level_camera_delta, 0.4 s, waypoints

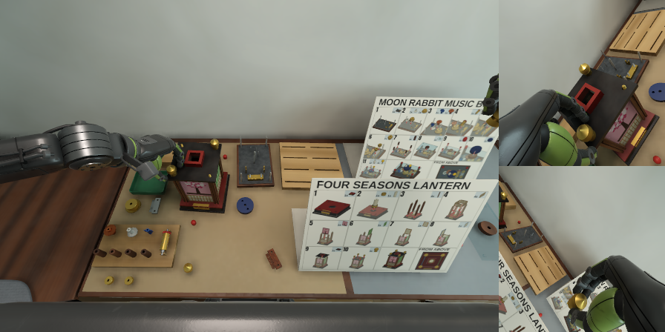R 395 224 258, 0 100 0, -40 0 92, 18, tips 15 28 124, 23 61 125, 6 61 125, -10 43 56, -22 42 51. L -207 468 315, 0 100 0, -46 0 -89, 37, tips 15 -21 125, 24 -73 126, 6 -72 125, -10 -40 66, -21 -39 60. Base. Head 0 55. Camera 680, 0 82 57, 100 0 0

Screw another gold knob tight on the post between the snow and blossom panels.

R500500500500500500485t501512497i499494498m500494498r500500500l501499501 L500499502500405499499t500498500i500501500m500501500r500500500l500500500 E499499
